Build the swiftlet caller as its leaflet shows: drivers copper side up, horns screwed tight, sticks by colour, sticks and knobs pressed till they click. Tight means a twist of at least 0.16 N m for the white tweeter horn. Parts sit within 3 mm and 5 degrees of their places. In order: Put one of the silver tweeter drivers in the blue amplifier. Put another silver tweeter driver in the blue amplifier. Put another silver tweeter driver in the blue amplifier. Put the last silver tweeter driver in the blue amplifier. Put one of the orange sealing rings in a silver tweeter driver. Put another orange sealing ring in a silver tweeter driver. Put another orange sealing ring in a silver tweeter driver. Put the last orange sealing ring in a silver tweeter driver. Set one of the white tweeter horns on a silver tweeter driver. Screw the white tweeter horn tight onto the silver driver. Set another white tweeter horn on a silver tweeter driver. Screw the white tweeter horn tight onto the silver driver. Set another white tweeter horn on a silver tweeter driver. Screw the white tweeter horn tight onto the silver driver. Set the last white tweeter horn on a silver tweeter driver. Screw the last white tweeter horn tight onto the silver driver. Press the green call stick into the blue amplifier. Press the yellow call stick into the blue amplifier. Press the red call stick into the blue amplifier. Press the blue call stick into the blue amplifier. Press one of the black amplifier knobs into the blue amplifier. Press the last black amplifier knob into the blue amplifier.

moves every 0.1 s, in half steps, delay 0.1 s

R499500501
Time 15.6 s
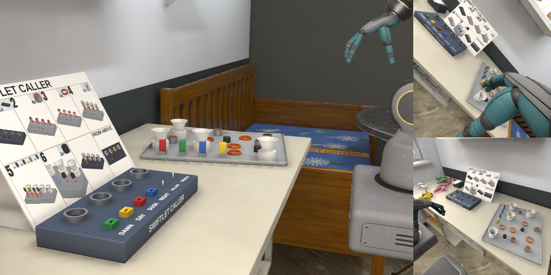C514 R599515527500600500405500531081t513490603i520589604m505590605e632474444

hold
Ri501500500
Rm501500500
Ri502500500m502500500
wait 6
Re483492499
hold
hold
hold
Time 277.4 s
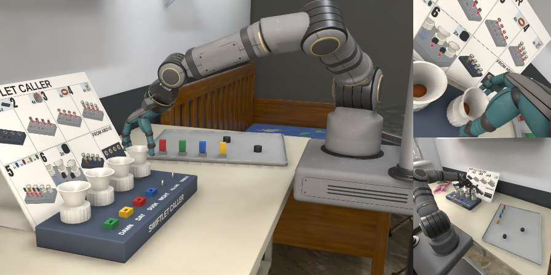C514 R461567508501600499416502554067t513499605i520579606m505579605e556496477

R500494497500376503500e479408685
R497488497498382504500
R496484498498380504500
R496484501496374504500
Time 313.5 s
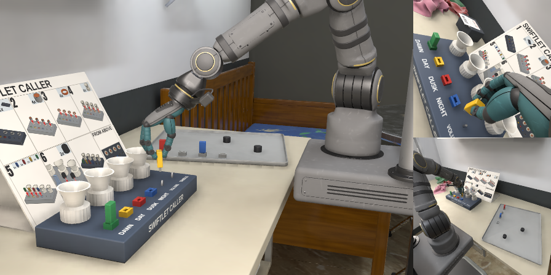C514 R474562480502600500400501492007t513530604i520549605m505550605e568475494

R448498360500554503500
R452514370500550503500
R464532400500540503500
R477544431500528503500
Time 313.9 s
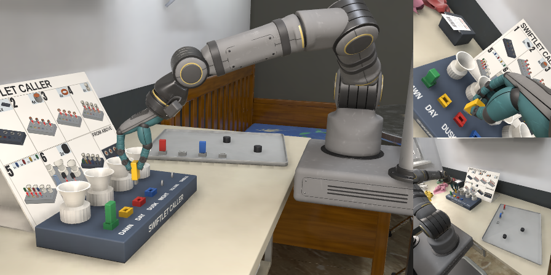C514 R465562457501600500402501522007t513530604i520549605m505550605e567495470

R488534464499516501500
hold
hold
hold
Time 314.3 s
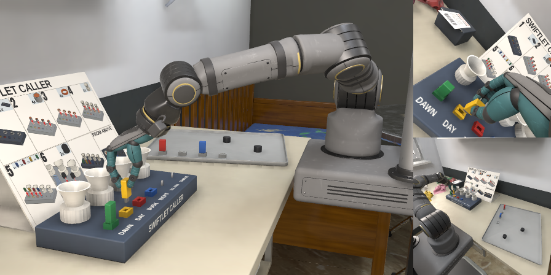C514 R463567451500600500405500532007t513530604i520549605m505550605e564507466

R500500503
hold
hold
hold
R498500504
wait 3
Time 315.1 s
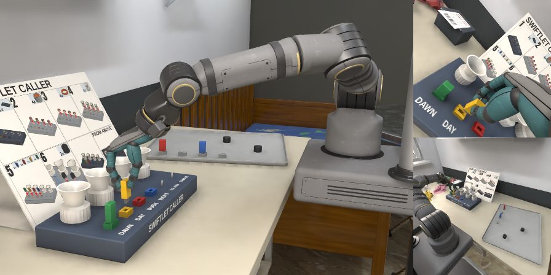C514 R463568451500600500405500532007t513530604i520549605m505550605e563507466

R500498500500502503500
R500498497500506506500
R500502497
R500508500
R500512503
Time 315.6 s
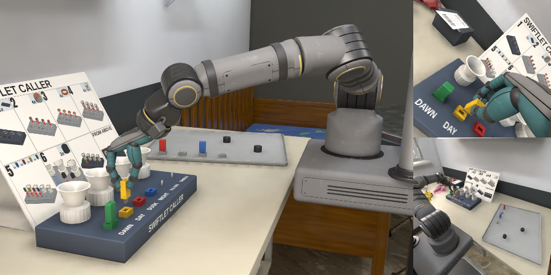C514 R463568450498600500406498534007t513530604i520549605m505550605e564508465

R500516503
R500516503
R499514501
R499512501
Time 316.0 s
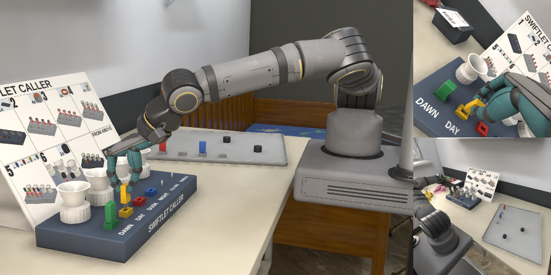C514 R463570450497600500406498534007t513530604i520549605m505550605e564509465

R499514501
R500516503
R500518503
R500520503500500500500
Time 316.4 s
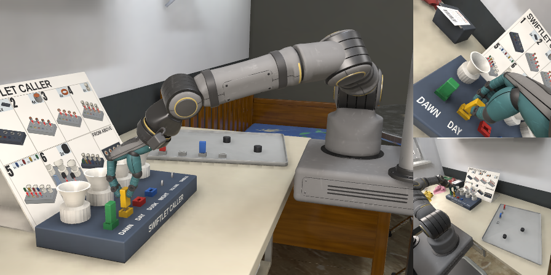C514 R463572450497600500406497534007t513530604i520549605m505550605e564510465

R501522501
R501522501
R500514503
R500504503e503506497
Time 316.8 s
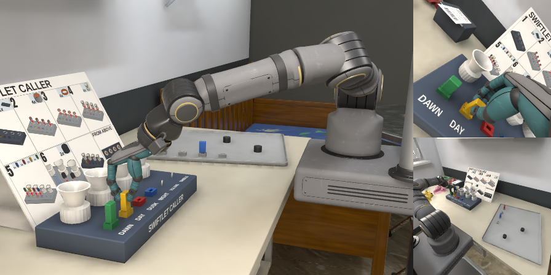C514 R463574450497600500406497534007t513530604i520548605m505549605e564511464

R500494503e503504497
R500494503
R500494503
hold
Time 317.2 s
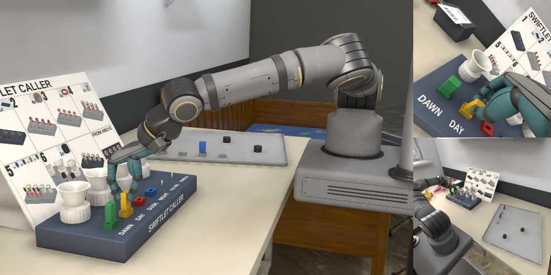C514 R463574450497600500406497534007t513529604i520549605m505549605e564511464

hold
R500498503t501510497i499494498m500495498
R500500503t500504499i500498499m500498499
Rt500499500i500501500m500501500
Rt500499500i500501500
Rt500498500i500502500m500502500
R499494501t500498500i500502500m500503500
R500470503t500494500i500506500m500506500
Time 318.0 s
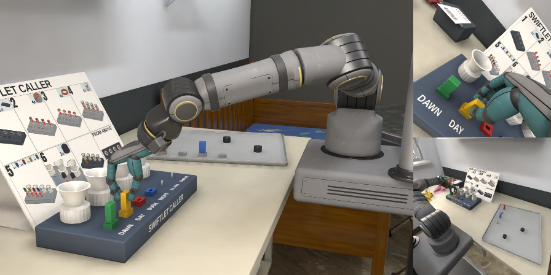C514 R463574450497600500406497534012t513527604i520551605m505551605e564511464

R501442513500504500500t500494500i500507500m500507500
R501426551500514500500m500505500
R501426595499526499500
R501446633499538499500
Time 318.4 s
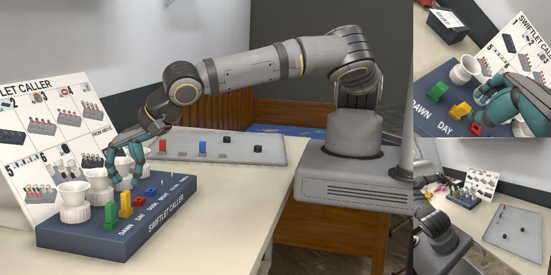C514 R463565454497600500407497538024t513521604i521557605m505558605e565507465

R502468654499544496500t500499500
R505488663500548497500e490486512
R503498667500548497500e481494512
R505504666500548497500e471502513
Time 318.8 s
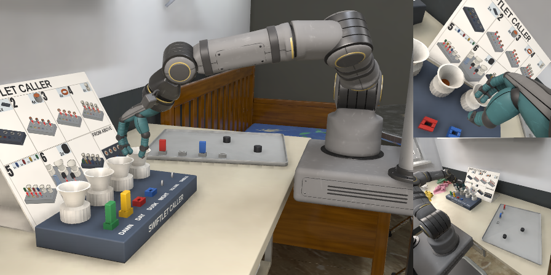C514 R464560479499600500420499559026t513520604i521558605m505559605e565501468

R503506667500548497500
R503506667500548497500
R503506667501548499500
R502506666501548499500
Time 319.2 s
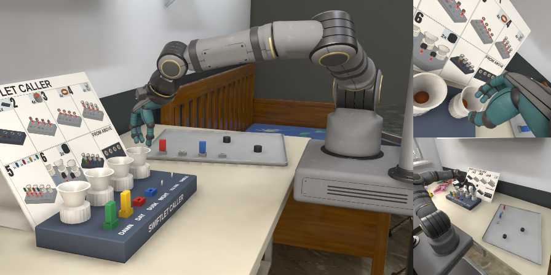C514 R465560507500600499439500579026t513520604i521558605m505559605e560501471

R503506664501548499500
R505506666500548500500
R505506666501548501500e428526554
R503506667501548501500e427530563
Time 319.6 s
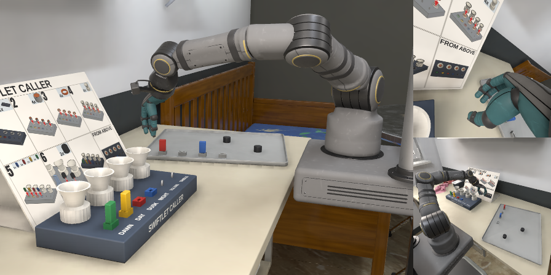C514 R465562534500600500463501593026t513520604i521558605m505559605e550503478

R505506666500548500500e427534574
R505510666500548500500
R505518663500546500500
R504532656501544501500
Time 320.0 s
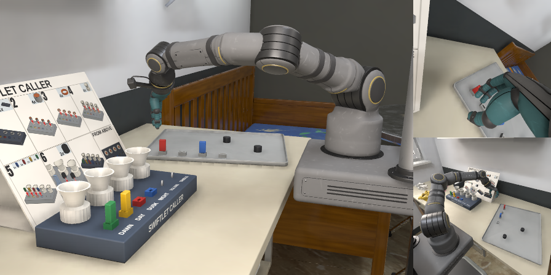C514 R466563562500600500491500600026t513520604i521558605m505559605e538508490

R504548642501540501500
R502558605501530501500
R502562567500518500500
R502544531
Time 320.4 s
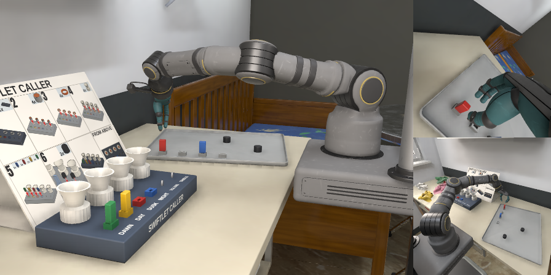C514 R467571584500600500512500599026t513520604i521558605m505559605e528515508

R501524513501504501500
hold
hold
hold
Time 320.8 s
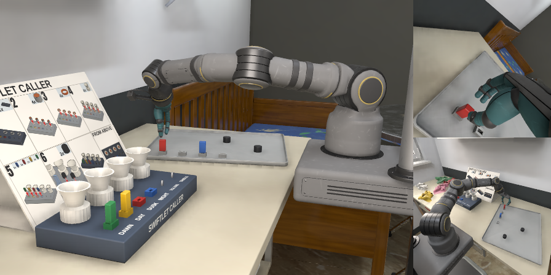C514 R467575586500600500515500599026t513520604i521558605m505559605e527519511

R501498501
hold
R500504500500498500500
R501516499499496499500
R501526499499494499500
R501532499
R500532500t500505500i499495500m500495500
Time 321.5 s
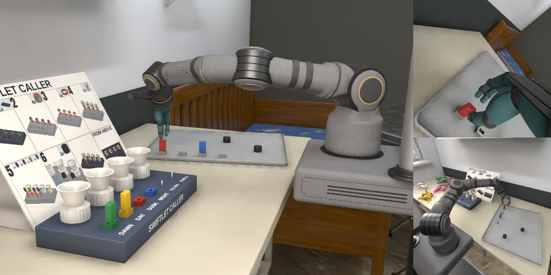C514 R467577586500600500513500599026t513520604i521558605m505559605e527519511

R500528500
R501518501t500505500i500494500m500495500
Rt500504500i500494500m500495500
Rt500504500i500494500m500495500
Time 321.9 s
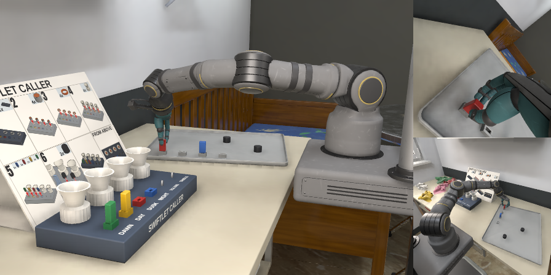C514 R467582586501600500512500599017t513525604i520553605m505554605e527521511

Rt500504500i500494500m500495500
R499500501t500505500i500494500m500494500
Rt500502499i500498499m500499499
R500486500t501507498i499496498m500498498
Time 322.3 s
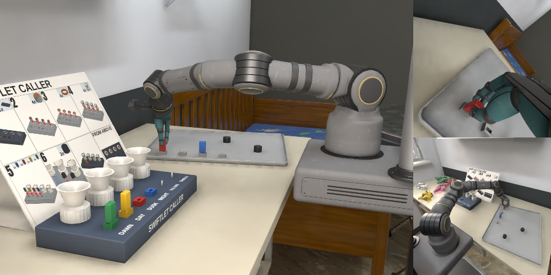C514 R467582586500600500512500599009t513527605i521548606m505549606e527522511

R501460499t501513495i498495497m499496497
R502422487500496500500t502515495i498493497m499494497e511468479
R501390466500490500500e518446467
R501382436500478500500i499492497e532434440
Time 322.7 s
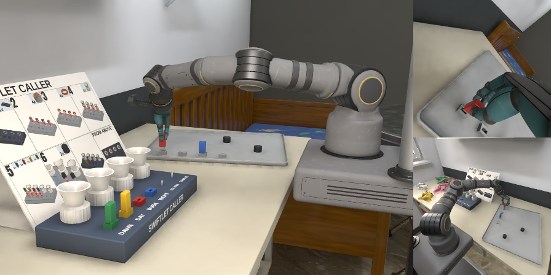C514 R467577585500600500512500599008t513528604i520548605m505549605e527519510

R502392402500468500500
R503418374500458500500
R503444354500454500500
R503464346499450499500
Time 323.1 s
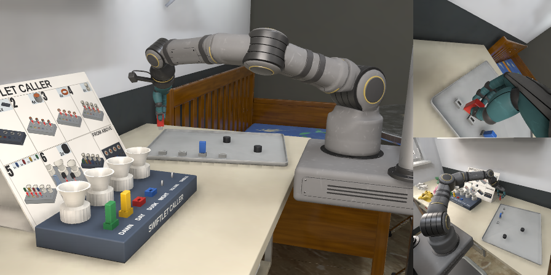C514 R467559571500600500496500600007t513528604i521548605m505549605e534508498

R504478343499448499500e580460416
R504486340499448499500
R502488339500448500500
R502488339500448500500
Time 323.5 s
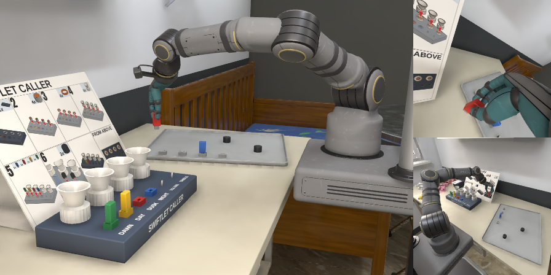C514 R467554545500600500467500594007t513528604i521548605m505549605e547500483

R504488340499446499500
R502490342499446499500
R502488342499448499500e560484474
R502490342499448499500e553490478
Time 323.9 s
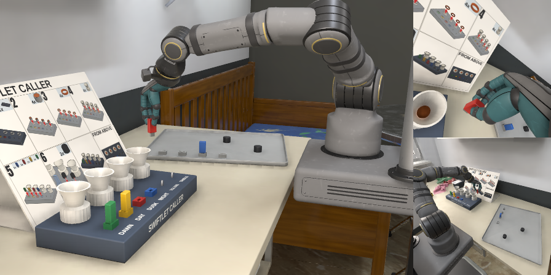C514 R467552518500600500440500580007t513528604i521548605m505549605e560495475

R504490340500448500500
R504496340500448500500
R502508342499448501500
R502532353499450499500
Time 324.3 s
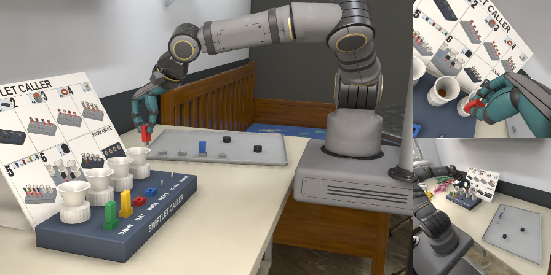C514 R467551491500600501419499558007t513528604i521548605m505549605e568494471

R500560371497456500500
R502578402499468499500
R502582441497480500500
R501566475
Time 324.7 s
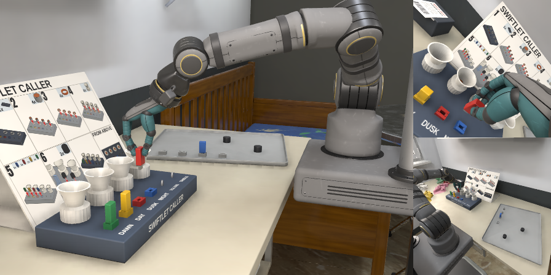C514 R467559468500600501406500535007t513528604i521548605m505549605e569496469

R499538493499496501500
hold
hold
R500500503
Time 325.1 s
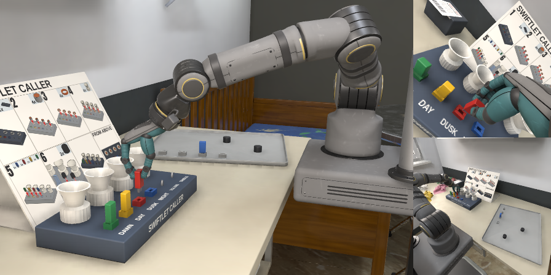C514 R467567464500600500405500531007t513528604i521548605m505549605e568499468

hold
hold
R500498503499508501500
R499500501499514501500e505520487
R499504501499514501500
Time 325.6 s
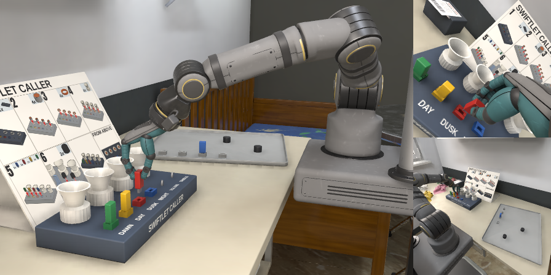C514 R467567464499600500406500533007t513528604i521548605m505549605e568499468

R500508503
R500512503
R500514503
R499516501
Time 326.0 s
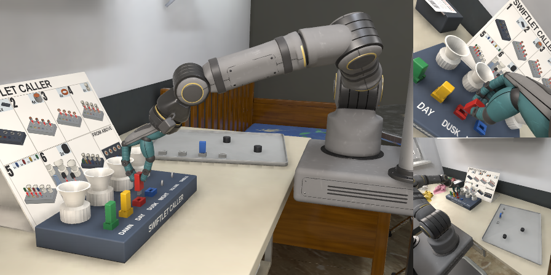C514 R467569464499600499407499537007t513528604i521548605m505549605e568502466

R499514501
R499514501
R500514503
R500516503
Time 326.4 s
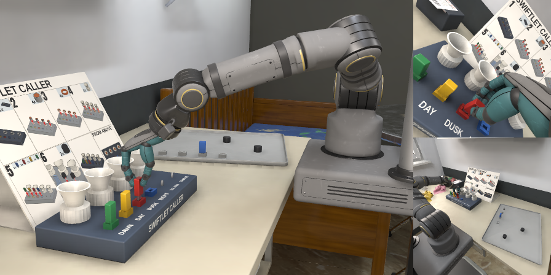C514 R467572464499600499407499537007t513528604i521547605m505549605e568503466

R500518503
R500520503
R500522503i498491497
hold
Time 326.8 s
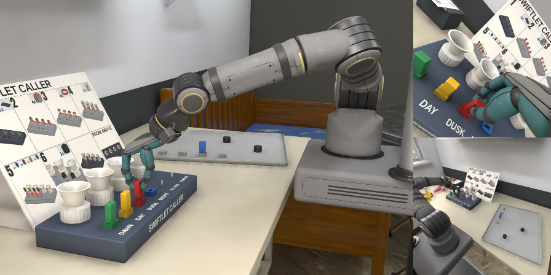C514 R467573464499600499407499537007t513528604i521547605m505549605e567504465

hold
R501502501
R501494501
R501492501
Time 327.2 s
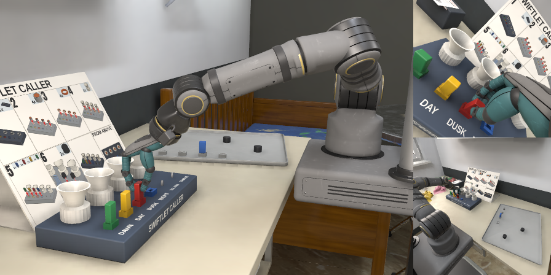C514 R467574464499600499407499537007t513528604i521547605m505549605e567504465

hold
R500494503
hold
hold
R500498503t501507498i498496498m500497499
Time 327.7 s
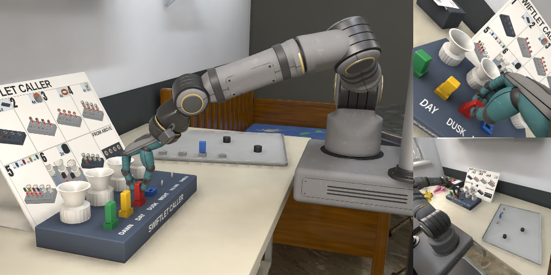C514 R467574464499600500407499537007t513528604i521547606m505549605e568504465

R500500503t500501500i500501500m500499500
Rt500499500m500501500
Rt500498500i501501500m500502500
Rt500498500i500502500m500503500
R501494501t500498500i500503500m500503500
R501472504500498500500t500493500i500510500m500507500
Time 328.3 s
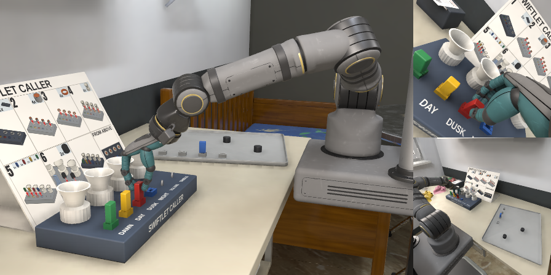C514 R467574464499600499407499537012t512525605i521549606m505551605e567504465

R502448514500494500500t500495500i499509500
R510436548500480500500i499506500
R520440588499464499500
R530458623500448497500m500501500
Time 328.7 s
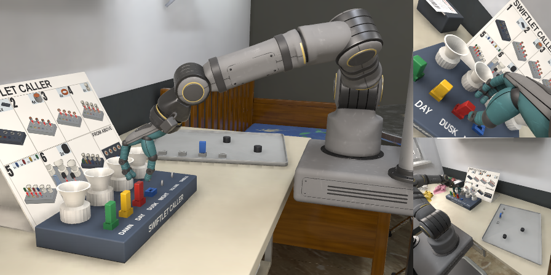C514 R467567466499600500406499534025t512520605i520558606m505558605e569499468

R535478640500440497500
R537494638501438499500
R534498633500440500500
R531498624501444501500e489446655
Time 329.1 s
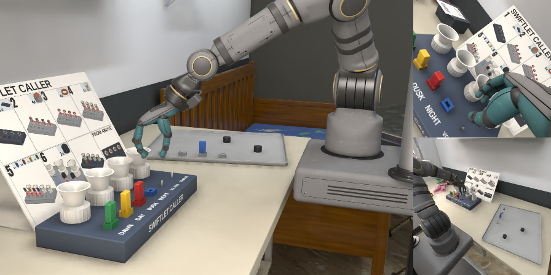C514 R473563488501600499400501503026t512520605i520558606m505558605e567477490

R529496621501446501500e496470624
R529498624501444501500e497484593
R531502630500442500500
R532504640499438501500
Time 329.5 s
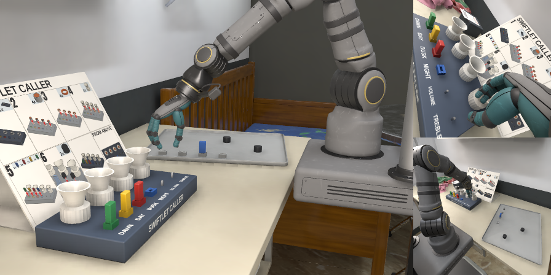C514 R479563508501600500404501472026t512520605i520558606m505558605e566470514

R535506645499436501500
R535508651500434500500
R536508653500434500500
R536508653500434500500
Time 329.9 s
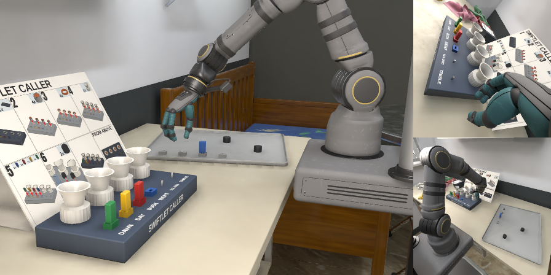C514 R485564531500600500420500440026t512520605i520558606m505558605e562472523

R538510651500434500500
R539512650500436500500
R539518647500436500500e441572577
R537526641500440500500
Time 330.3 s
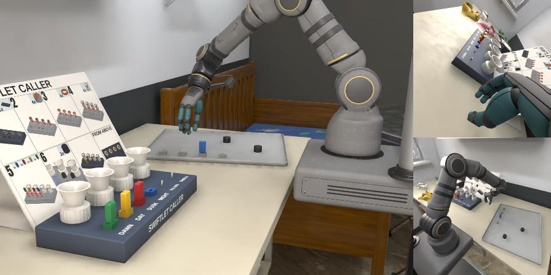C514 R491565556499600500448500414026t512520605i520558606m505558605e553479535

R533536628501444499500
R525544600501456499500
R518548568501470499500
R509538536500484500500
